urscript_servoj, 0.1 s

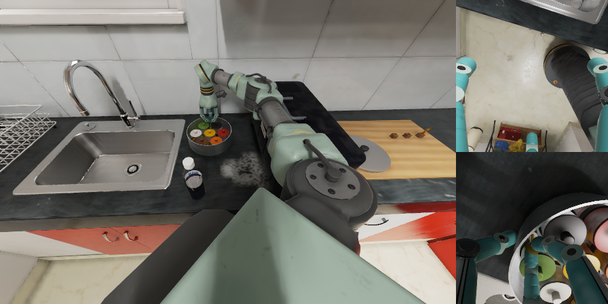R joints 82 48 -80 51 -132 109 13, 589 -488 65, 0 0 -100, -70 72 0, 15, tips 0 -30 146, 8 3 147, -7 3 146. L joints 135 23 -112 63 -104 136 -103, 521 191 435, 0 0 -100, 0 -100 0, 142, tips 0 82 147, 71 -41 147, -71 -41 147. Torso joints 356. Base. Head -48 48. Camera 80 -60 548, 45 -50 -75, -74 -67 0
servoj([1.4369, 0.8350, -1.4000, 0.8842, -2.3018, 1.9043, 0.2267]) # right
rq_move(228) # right
set_thumb([0.000, -0.030, 0.146]) # right
set_index([0.008, 0.003, 0.147]) # right
set_middle([-0.007, 0.003, 0.146]) # right
servoj([2.3537, 0.4020, -1.9464, 1.1042, -1.8082, 2.3690, -1.7968]) # left
rq_move(0) # left
set_thumb([0.000, 0.082, 0.147]) # left
set_index([0.071, -0.041, 0.147]) # left
set_middle([-0.071, -0.041, 0.147]) # left
set_torso([0.356])
set_base([0.000, 0.000, 0.0000])
set_head([-0.8363, 0.8373])

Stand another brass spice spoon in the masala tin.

servoj([1.4353, 0.8337, -1.3989, 0.8816, -2.3012, 1.9017, 0.2264]) # right
rq_move(231) # right
set_thumb([0.000, -0.030, 0.147]) # right
set_index([-0.006, 0.001, 0.139]) # right
set_middle([0.007, 0.002, 0.139]) # right
set_base([0.000, 0.000, 0.0001])
